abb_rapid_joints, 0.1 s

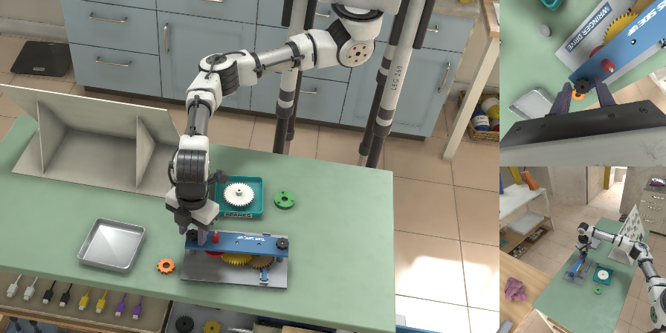R joints 63 84 -80 75 81 -98 31, 792 -267 943, 0 0 -100, 34 94 -1, 42. Torso joints 676. Base. Camera 1568 -28 2008, -69 -11 -72, -21 98 6
MoveAbsJ [62.7,83.6,-80.1,75.2,80.9,-98.2,31.2], vmax, fine, tool0;
g_MoveTo 42.1;
Set_torso [675.8];
Set_base [0.0,0.0,0.0];

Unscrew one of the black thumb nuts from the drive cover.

MoveAbsJ [62.4,81.8,-77.7,75.5,78.3,-99.9,61.6], vmax, fine, tool0;
g_MoveTo 42.6;
